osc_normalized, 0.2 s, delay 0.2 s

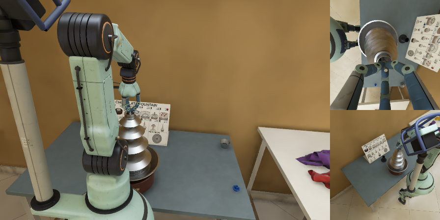R 325 10 462, 13 5 -99, 92 -39 10, 1, tips 0 -8 146, 8 4 146, -8 5 146. Base. Camera -509 -226 913, 88 7 -47, 10 -99 4

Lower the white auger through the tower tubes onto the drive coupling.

[0.001, 0.001, -0.008, 0.000, 0.003, -0.231, 0.76, 0.000, 0.000, 0.000, 0.000, 0.000, 0.000, 0.000, 0.000, 0.000, 0.000, 0.000, 0.000]
